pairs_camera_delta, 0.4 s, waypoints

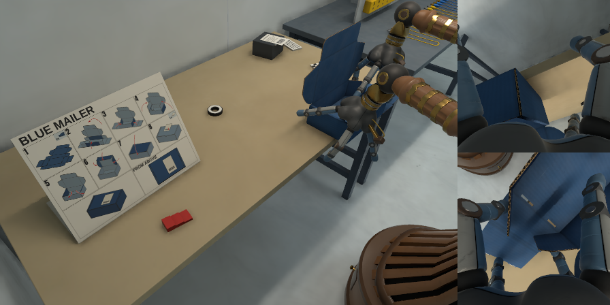R 547 -238 1280, -20 81 55, -67 -52 53, 112, tips 0 -70 179, 122 0 175, -1 61 178, -124 0 173. L 359 -47 1131, -32 55 78, -41 66 -63, 170, tips 0 95 179, 146 0 158, 0 -95 179, -146 0 158. Base. Camera 748, -1 -74 -68

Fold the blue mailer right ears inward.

R: position x=-11 y=+3 z=-11 rotation rx=+0.2 ry=+0.0 rz=-0.3 grip=-29 thumb thumb_x=+0 thumb_y=+15 thumb_z=-2 index index_x=+7 index_y=+0 index_z=-5 middle middle_x=+1 middle_y=-16 middle_z=-2 ring ring_x=+7 ring_y=+0 ring_z=+3 | L: position x=+1 y=+7 z=+5 rotation rx=-3.3 ry=-0.6 rz=+0.8 grip=+3 index index_x=-1 index_y=+0 index_z=+0 middle middle_x=+8 middle_y=-4 middle_z=-1 ring ring_x=+0 ring_y=+0 ring_z=+0 | base forward=+0 left=+0 turn_left=+0.0
